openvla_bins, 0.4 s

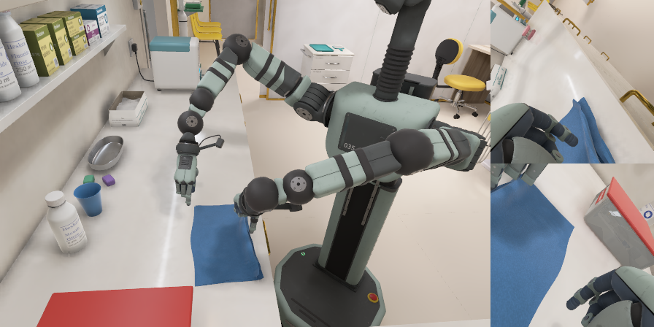R -154 90 842, -5 83 55, -7 55 -84, 28, tips 13 11 104, 13 67 105, 6 37 62, -8 34 56. L 7 149 772, -6 81 58, 29 57 -77, 28, tips 13 -11 104, 13 -68 105, 6 -36 62, -8 -34 56. Camera 610, 4 -83 -56

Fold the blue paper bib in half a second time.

124 129 128 130 122 123 90 128 128 128 128 128 128 128 128 128 128 128 128 128 128 132 125 134 131 90 128 128 128 128 128 128 128 128 128 128 128 128
